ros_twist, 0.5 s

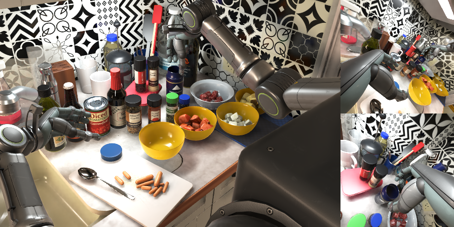R 858 -370 164, 0 0 -100, 94 -34 0, 72, tips 18 11 148, 29 101 149, 8 101 149, -12 48 79, -25 46 71. L 754 26 143, -25 -87 -43, -97 25 5, 86, tips 18 -4 148, 25 -108 149, 5 -107 149, -15 -108 145, -33 -110 129. Camera 1 367 759, 63 -52 -58, -63 -78 2

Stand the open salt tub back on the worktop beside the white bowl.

right_twist: {linear: {x: -0.136, y: -0.064, z: 0.051}, angular: {x: 0.00, y: 0.00, z: 0.00}}
right_gripper: {position: 0.073}
right_thumb: {thumb_x: 0.000, thumb_y: 0.000, thumb_z: 0.000}
right_index: {index_x: 0.000, index_y: 0.000, index_z: 0.000}
right_middle: {middle_x: 0.000, middle_y: 0.000, middle_z: 0.000}
right_ring: {ring_x: 0.000, ring_y: 0.000, ring_z: 0.000}
right_little: {little_x: 0.000, little_y: 0.000, little_z: 0.000}
left_twist: {linear: {x: 0.000, y: 0.000, z: 0.000}, angular: {x: 0.00, y: 0.00, z: 0.00}}
left_gripper: {position: 0.086}
left_thumb: {thumb_x: 0.000, thumb_y: 0.000, thumb_z: 0.000}
left_index: {index_x: 0.000, index_y: 0.000, index_z: 0.000}
left_middle: {middle_x: 0.000, middle_y: 0.000, middle_z: 0.000}
left_ring: {ring_x: 0.000, ring_y: 0.000, ring_z: 0.000}
left_little: {little_x: 0.000, little_y: 0.000, little_z: 0.000}
